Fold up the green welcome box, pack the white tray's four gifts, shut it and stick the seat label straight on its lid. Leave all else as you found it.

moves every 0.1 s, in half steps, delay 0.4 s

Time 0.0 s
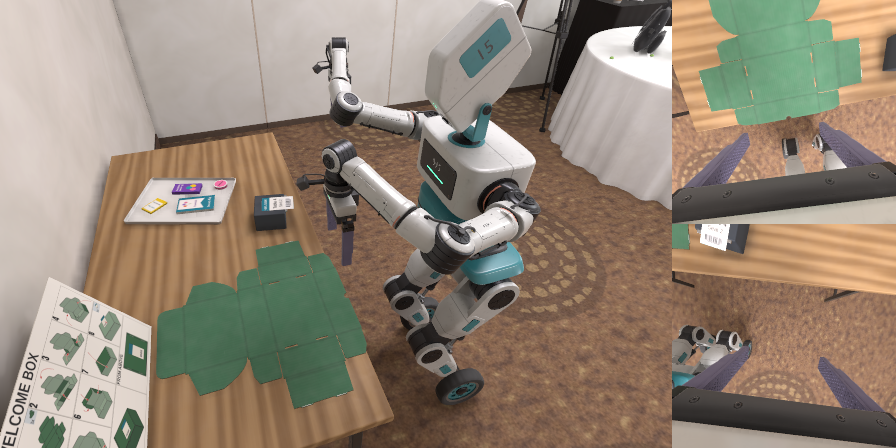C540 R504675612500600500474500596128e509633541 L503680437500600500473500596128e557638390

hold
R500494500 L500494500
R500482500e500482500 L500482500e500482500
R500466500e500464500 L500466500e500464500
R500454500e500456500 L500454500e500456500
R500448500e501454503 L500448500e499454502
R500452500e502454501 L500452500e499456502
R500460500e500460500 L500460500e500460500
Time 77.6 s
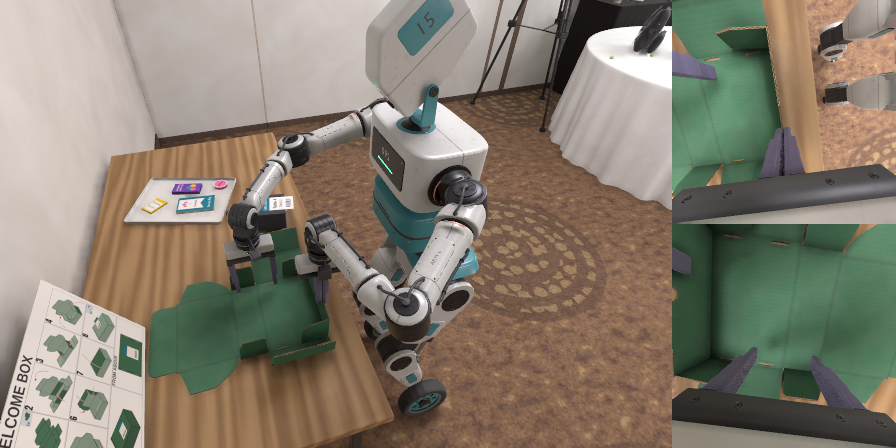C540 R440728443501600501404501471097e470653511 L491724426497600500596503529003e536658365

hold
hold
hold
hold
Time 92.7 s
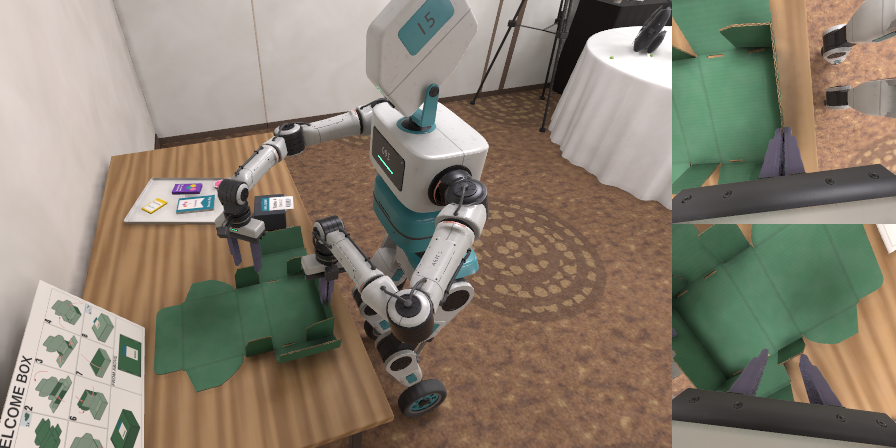C540 R436715451500600499408500540058e466648520 L494726428495600499594505533003e537659364

R491500500500536500496
R491500500500536500500
R491500500500534500496
R491502500500534500500
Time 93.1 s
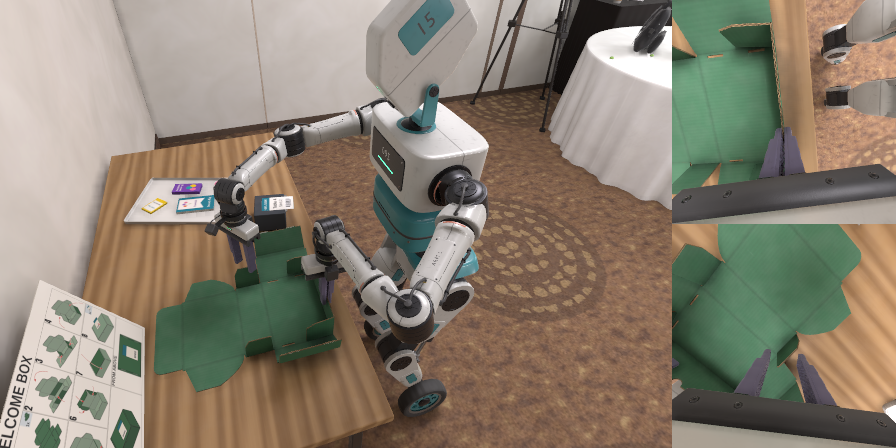C540 R434715452501600500423501564049e466649519 L494726428495600499594505533003e537659364

R491506500500536500500
R494522499500536500500
R496538498500534500500
R498552499500520500500
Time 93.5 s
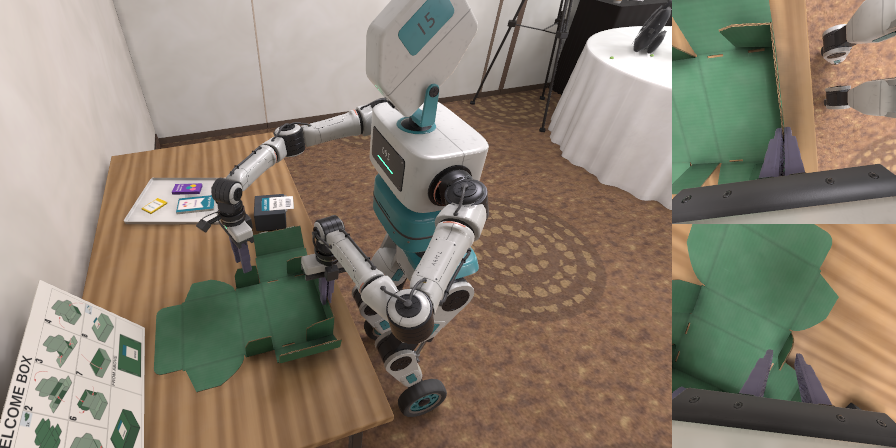C540 R432715452501600499444501583041e466648519 L494726428495600499594505533003e537659364

R498556499500508500460
R499538497
hold
hold
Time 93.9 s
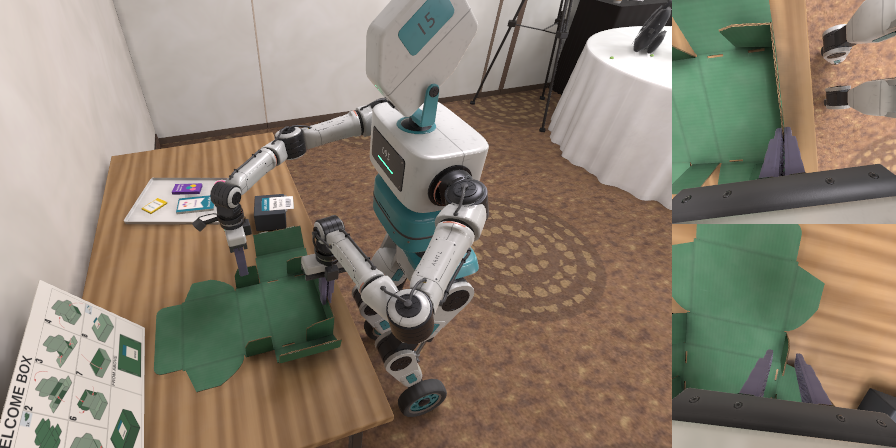C540 R431719452500600499468501595041e467651518 L494726428495600499594505533003e537659364

hold
hold
hold
hold
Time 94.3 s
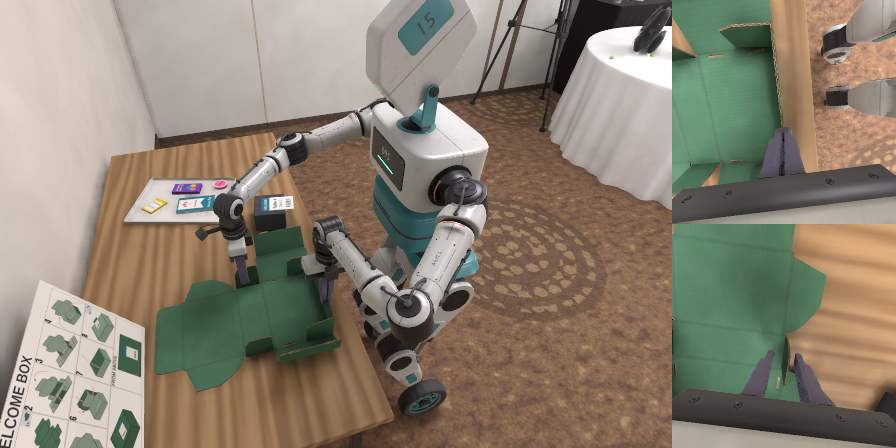C540 R431727452500600499472501596026e468655517 L494726428495600499594505533003e537659364

hold
R503502499499500506500
R509500500497500512500e488496534
R514498502494500517500
R520496505493500519500
